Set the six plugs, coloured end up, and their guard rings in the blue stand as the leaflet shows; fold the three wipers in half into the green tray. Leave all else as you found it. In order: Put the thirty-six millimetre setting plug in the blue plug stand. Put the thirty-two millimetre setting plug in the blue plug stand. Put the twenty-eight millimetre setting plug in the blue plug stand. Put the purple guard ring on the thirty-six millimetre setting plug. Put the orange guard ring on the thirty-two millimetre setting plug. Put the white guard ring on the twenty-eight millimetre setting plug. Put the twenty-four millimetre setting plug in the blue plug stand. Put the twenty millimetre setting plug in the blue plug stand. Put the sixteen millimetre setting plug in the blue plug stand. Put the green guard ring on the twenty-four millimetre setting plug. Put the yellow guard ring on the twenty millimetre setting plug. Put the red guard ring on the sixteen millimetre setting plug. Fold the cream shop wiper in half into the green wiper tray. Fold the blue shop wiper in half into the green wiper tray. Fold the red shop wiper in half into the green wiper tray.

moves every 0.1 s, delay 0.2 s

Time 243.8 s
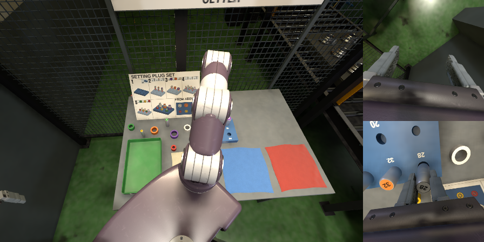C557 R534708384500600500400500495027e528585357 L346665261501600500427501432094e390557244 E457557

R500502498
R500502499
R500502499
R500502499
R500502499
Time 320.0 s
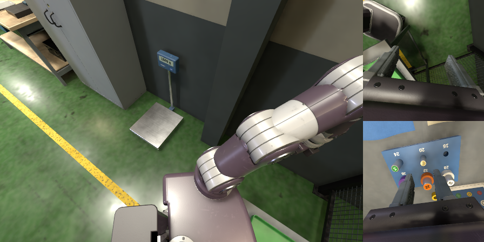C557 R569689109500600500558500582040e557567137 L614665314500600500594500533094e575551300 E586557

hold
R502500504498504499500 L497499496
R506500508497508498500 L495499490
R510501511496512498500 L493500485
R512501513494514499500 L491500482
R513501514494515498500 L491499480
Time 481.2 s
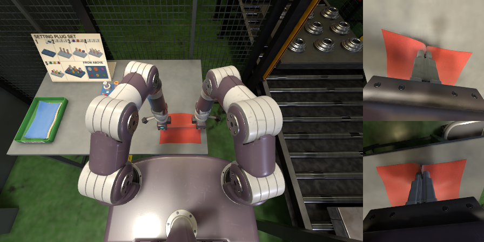C563 R526716349499600500503500400002e531592329 L474716348500600500497500600002e470590332 E500563

R501468499 L499469499
R500468499 L500468499
R500469499 L500468499
R500469499 L500469499
R501471499 L500472499
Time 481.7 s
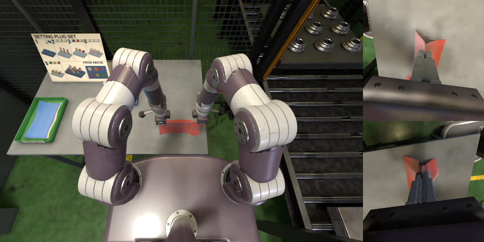C563 R526700350499600500503500400002e532577324 L474699348500600500497500600002e469575327 E500563

R501474499 L500474499
R500478499 L499478499
R500482499 L499482500
R500487499 L500487500
R500491499 L500491499
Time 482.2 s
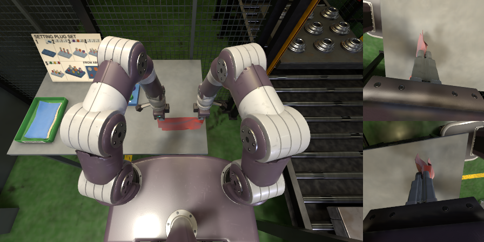C563 R526687350499600500503500400002e534567318 L474686348500600500497500600002e467565321 E500563

R500495499 L500495499
hold
hold
hold
hold
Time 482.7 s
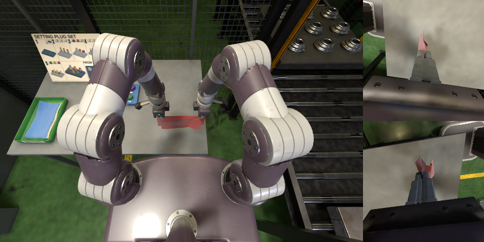C563 R526684350499600500503500400002e534565317 L474684348500600500497500600002e467563320 E500563

hold
R501499499
hold
hold
L499499499
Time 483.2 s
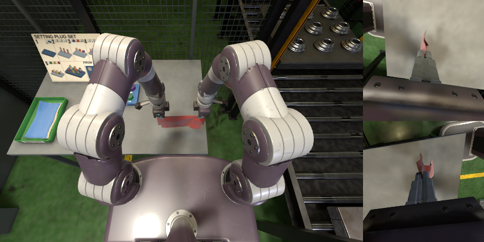C563 R526684350499600500503500400002e534565317 L474684348500600500497500600002e467563320 E500563

hold
hold
hold
hold
hold
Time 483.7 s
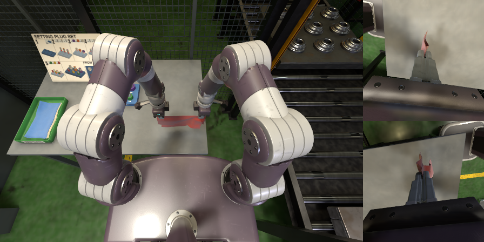C563 R526684350499600500503500400002e534565317 L474684348500600500497500600002e467563320 E500563

hold
hold
hold
hold
hold
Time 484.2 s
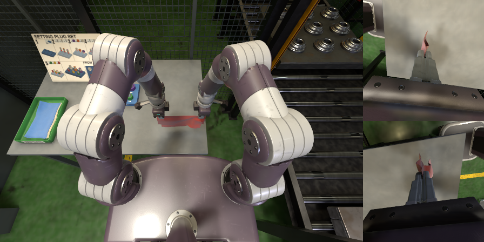C563 R526684350499600500503500400002e534565317 L474684348500600500497500600002e467563320 E500563

L500499499
hold
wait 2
B500503500
B499511500
B499523500
